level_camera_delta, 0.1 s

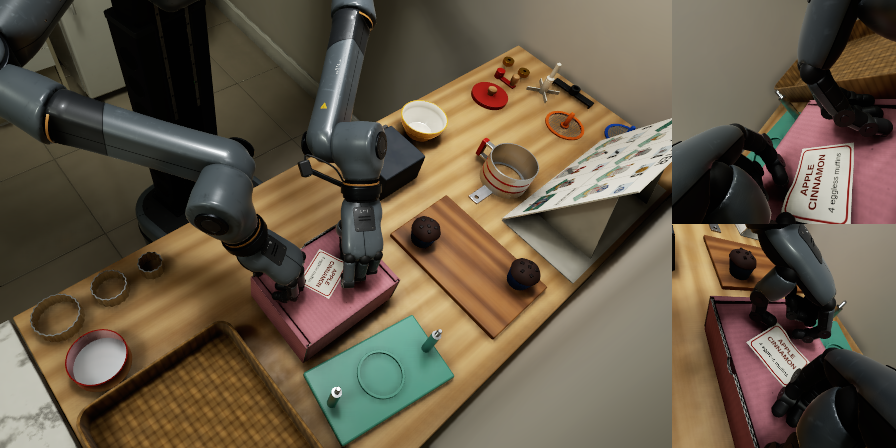R -12 726 382, -17 98 9, 96 19 -22, 24, tips 17 26 124, 25 66 124, 6 67 124, -14 67 121. L 118 739 408, 1 99 -10, -17 10 98, 13, tips 17 -26 107, 26 -67 109, 6 -44 75, -13 -41 67. Base. Camera 819, 11 82 56, 99 -13 0

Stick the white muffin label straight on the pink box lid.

R498512500501500502506t500500500i501506501m500506502r499506502 L500500498500500500503t501503501i500500500m500500499r500501500 B500500500
